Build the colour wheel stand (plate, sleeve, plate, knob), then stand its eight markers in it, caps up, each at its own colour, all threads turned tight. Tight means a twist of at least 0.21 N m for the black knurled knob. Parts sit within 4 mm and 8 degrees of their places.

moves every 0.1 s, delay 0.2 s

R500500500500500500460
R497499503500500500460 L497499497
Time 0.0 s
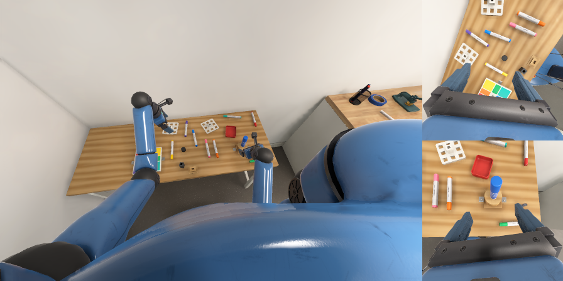C559 R556689350496581559594483529094e545651237 L440659373518596523542514410094e438635287

R493498509500500500460 L493499492
R485496519 L484498483501496499500
R476493529 L475498473502491497500
R469489537 L468496466504483495500
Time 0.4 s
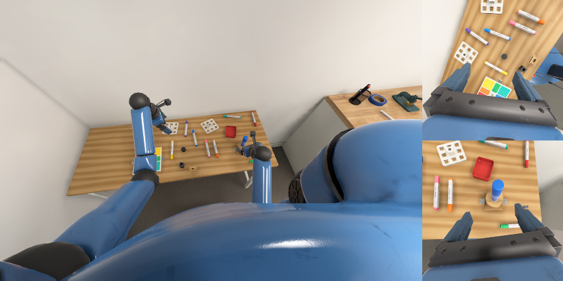C559 R552688355496581559594483529094e547652241 L436659369518595524544514411094e437637283

R465488540501499501467 L463495464506475493500
R464486543503497502500 L461495463507470491500
R463485544505495504500 L461494462508467491500
R463485544506494507500 L461493462509467491500
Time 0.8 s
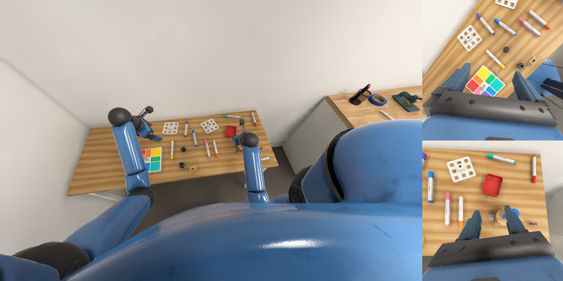C559 R538683373494579561594484530048e549654259 L421657353517591539573515434094e433646266

R463485544507493508500 L461493462510467492500
R463486544507492508500 L460494462511468492500
R462486544507491509500 L459494462511468493500
R462486543506492509500 L459494462511470494500
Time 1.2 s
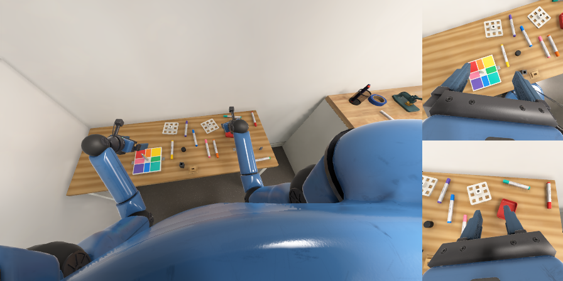C559 R521677393480572566592490538048e546652277 L403654336504581558598510480094e436652247

R463488543505492509500 L459494462510473495500
R468492539504493508500 L464495465508479496500
R474495532503496505500 L471497471505487498500
R481499523 L478498479502494500500
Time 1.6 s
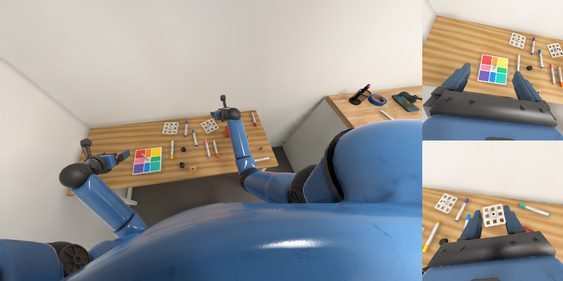C559 R504672411463563568587499548048e542647294 L386651319485572568598500521094e443654234

R489503515 L486499487
R495504507500500501500 L493499493
R499501502
R501500500 L500500499
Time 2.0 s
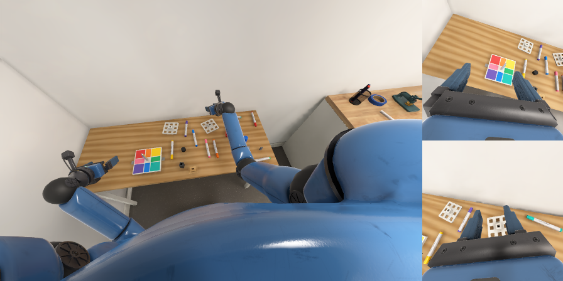C559 R498672419461562568587500550048e540643301 L379651313481571568596500527094e443654233

hold
hold
R500502499 L500501500
R500506500e500507500 L500506500e500506500
